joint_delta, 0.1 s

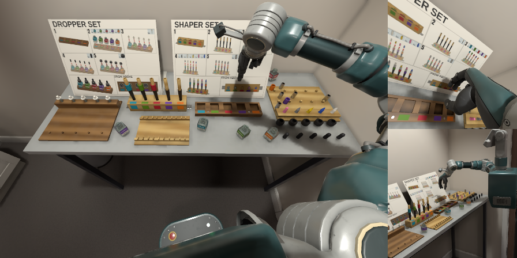R joints 96 68 -88 114 58 -87 78, 541 -307 169, 1 1 -100, 83 -55 0, 31, tips 15 24 124, 24 70 126, 7 70 125, -10 40 66, -21 39 59. Torso joints 636. Base. Camera 121 -22 525, 53 -14 -83, -25 -97 0

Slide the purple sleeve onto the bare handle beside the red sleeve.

R477571502492489543451499t500500500i500500500m500500500r500500500l500500500 B500500500
